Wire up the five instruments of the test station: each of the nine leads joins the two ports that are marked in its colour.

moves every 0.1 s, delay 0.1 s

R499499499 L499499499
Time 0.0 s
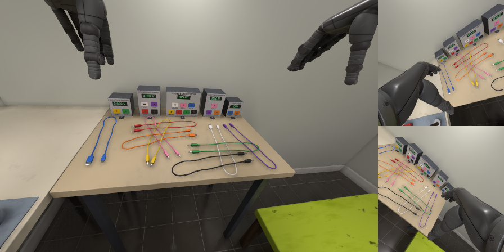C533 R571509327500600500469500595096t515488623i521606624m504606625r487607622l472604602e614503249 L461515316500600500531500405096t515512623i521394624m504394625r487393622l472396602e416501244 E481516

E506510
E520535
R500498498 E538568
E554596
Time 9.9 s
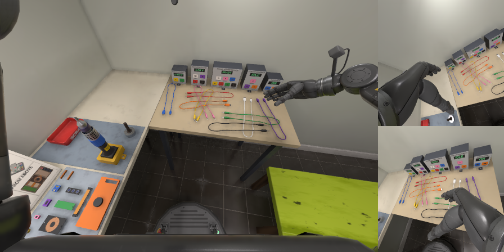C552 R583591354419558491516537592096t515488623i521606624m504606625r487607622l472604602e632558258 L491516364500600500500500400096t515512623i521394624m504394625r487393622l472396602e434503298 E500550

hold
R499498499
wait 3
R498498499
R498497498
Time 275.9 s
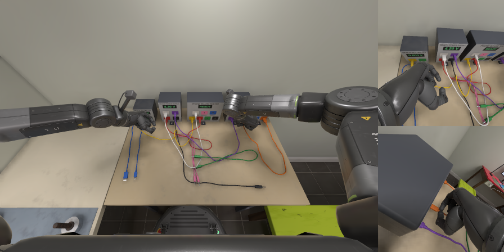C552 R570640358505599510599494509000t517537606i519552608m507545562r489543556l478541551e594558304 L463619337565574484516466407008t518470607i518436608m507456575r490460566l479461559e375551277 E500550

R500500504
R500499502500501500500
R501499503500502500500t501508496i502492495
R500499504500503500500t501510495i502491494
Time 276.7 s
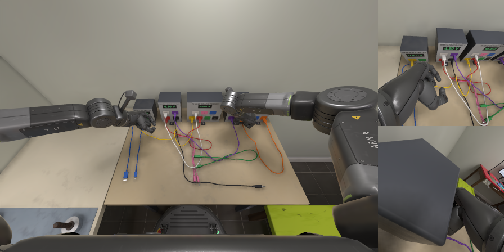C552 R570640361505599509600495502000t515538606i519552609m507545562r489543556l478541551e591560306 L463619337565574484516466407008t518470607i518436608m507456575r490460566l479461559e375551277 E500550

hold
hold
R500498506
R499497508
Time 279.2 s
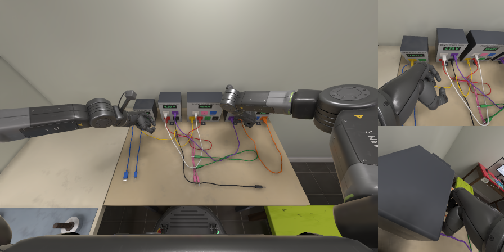C552 R569637359505599509600494501005t518532607i518562608m506544573r490541564l478539559e591558306 L463619337565574484516466407008t518470607i518436608m507456575r490460566l479461559e375551276 E500550

R484482467500482502500r500500502
R478491460500475502500
R475497457500471503500
R473498458499470503500t500501500
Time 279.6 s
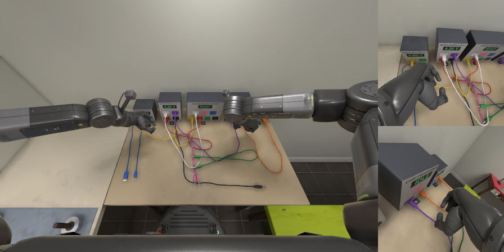C552 R560631343499599511594497534006t518532607i518562608m506544574r490541566l478539560e602552300 L463619337565574484516466407008t518470607i518436608m507456575r490460566l479461559e375551277 E500550

R473499459499469503500
R473500462499469503500
R474501466498470503500
R474502468498470503500e505496496
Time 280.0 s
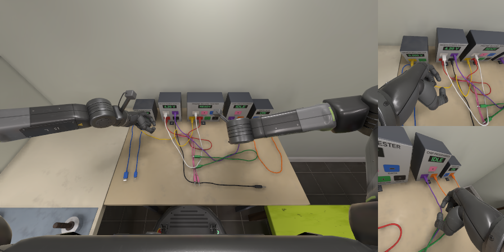C552 R550631329492599508573501568005t518533607i518562608m506544574r490541566l478539560e605551297 L463619337565574484516466407008t518470607i518436608m507456575r490460566l479461559e375551277 E500550

R473503471498470503500
R473504474498470502500
R473506477497469502500
R473507480497470502500
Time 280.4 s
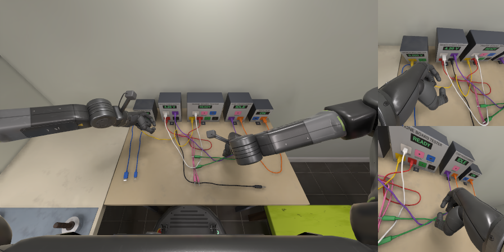C552 R537633316487599498532506595005t518533607i518562608m506544574r490541566l478539560e606550297 L463619337565574484516466407008t518470607i518436608m507456575r490460566l479461559e375551277 E500550

R473508482497470502500e501506500
R474508484497470502500e501509499
R476507487497473501500e502515498
R479506490498477501500e499512500
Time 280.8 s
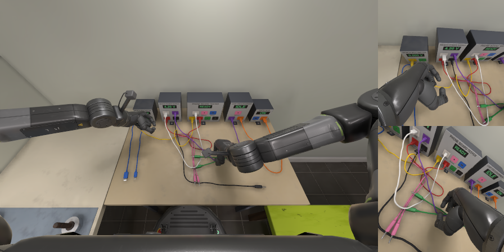C552 R527636310488599489494510599005t518533607i518562608m506544574r490541566l478539560e606552297 L463619337565574484516466407008t518470607i518436608m507456575r490460566l479461559e375551277 E500550

R485505492498483501500e497505502
R491502495499490501500
R496500498500496500500
R500500499500499500500
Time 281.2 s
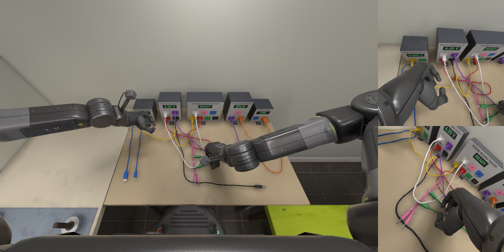C552 R521638307490598485473512596005t518533607i518562608m506544574r490541566l478539560e605555298 L463618337565574484516466407008t518470607i518436608m507456575r490460566l479461559e375551277 E500550

R501500499
hold
hold
R497502498
R492505497500501500500
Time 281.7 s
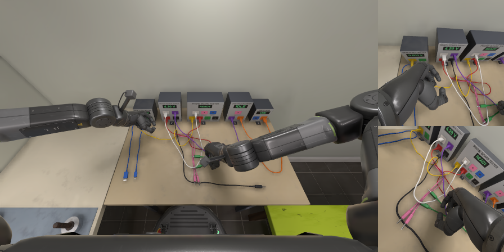C552 R521638307490598484473512595005t518533607i518562608m506544574r490541566l478539560e605555298 L463618337565574484516466407008t518470607i518436608m507456575r490460566l479461559e375551277 E500550

R488510496500502500500
R488513496500503500500
R491514496
R496513498
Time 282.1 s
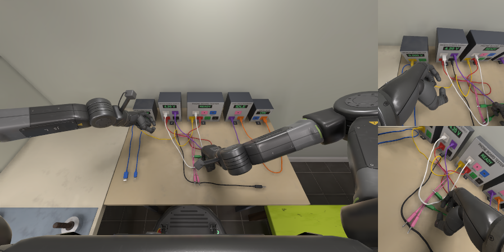C552 R516643305490598484475513596005t518533607i518562608m506544574r490541566l478539560e599561301 L463619337565574484516466407008t518470607i518436608m507456575r490460566l479461559e375551277 E500550

R500510499
R501506499
hold
hold
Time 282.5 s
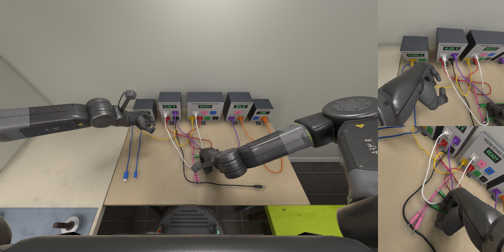C552 R515646305490598485476512596005t518533607i518562608m506544574r490541566l478539560e598564301 L463618337565574484516466407008t518470607i518436608m507456575r490460566l479461559e375551277 E500550

hold
Rt500501500i500498500
Rt500504500i501495500
hold
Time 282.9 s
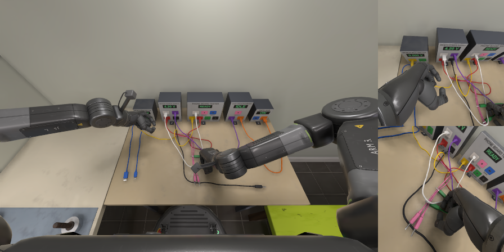C552 R516647305489598485476512596004t518533607i518562608m506544574r490541566l478539560e598564301 L463618337565574484516466407008t518470607i518436608m507456575r490460566l479461559e375551277 E500550

Ri501495500
Rt500502500i500495500
Ri500495500
Rt500502500i500494499
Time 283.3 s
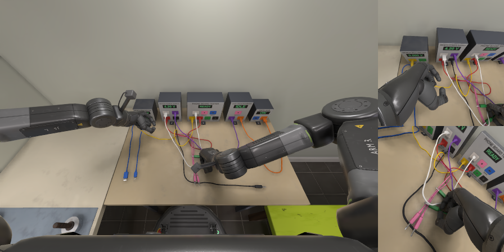C552 R516647305489598485476512596000t518537607i519556609m506544574r490541566l478539560e598564301 L463618337565574484516466407008t518470607i518436608m507456575r490460566l479461559e375551277 E500550

Rt500502500i501494499
Rt500500499i501498499
Rt500504497i501495496m500500499r500500499l501500498
Rt500505497m500500498r500500498
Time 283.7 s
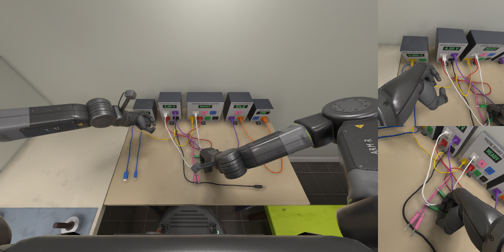C552 R516647305490598485476512596000t518537607i519553609m506544574r490541566l478539560e598564301 L463618337565574484516466407008t518470607i518436608m507456575r490460566l479461559e375551277 E500550

Rm500500497r500500497l500500497
Ri501494497m500500497r500500497
Rt500506497m500500497l500501498
Rt501507497i502493497r500501498
